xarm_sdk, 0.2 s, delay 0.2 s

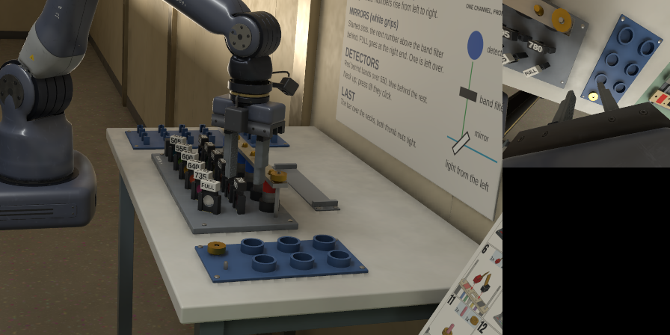R 382 -352 123, 0 -1 -100, 66 -75 1, 44. Base. Camera 37 -1519 505, 28 91 -29, 96 -27 6
arm.set_servo_cartesian([382.1, -352.0, 122.7, 179.6, 0.2, 41.4])
arm.set_gripper_position(340)
base.move(0.0, 0.0, 0.0)

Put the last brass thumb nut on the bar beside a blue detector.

arm.set_servo_cartesian([329.0, -401.4, 79.5, 179.9, 0.5, 64.5])
